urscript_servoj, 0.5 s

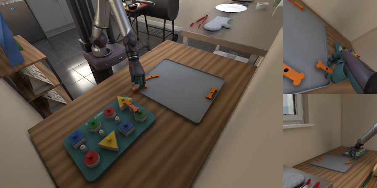R joints -47 23 -49 119 -25 10 45, 524 -20 40, 3 -15 -99, 95 -30 7, 27, tips 15 26 125, 24 68 126, 6 68 126, -10 40 66, -21 39 59. Torso joints 536. Base. Camera 1000 -356 564, -56 41 -72, 64 77 -7
servoj([-0.8185, 0.4040, -0.8499, 2.0710, -0.4306, 0.1784, 0.7774])
rq_move(183)
set_thumb([0.015, 0.026, 0.125])
set_index([0.024, 0.068, 0.126])
set_middle([0.006, 0.068, 0.126])
set_ring([-0.010, 0.040, 0.066])
set_little([-0.021, 0.039, 0.059])
set_torso([0.536])
set_base([0.000, 0.000, 0.0000])

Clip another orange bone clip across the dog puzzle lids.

servoj([-0.7794, 0.4354, -0.8173, 2.0773, -0.4209, 0.1423, 0.7690])
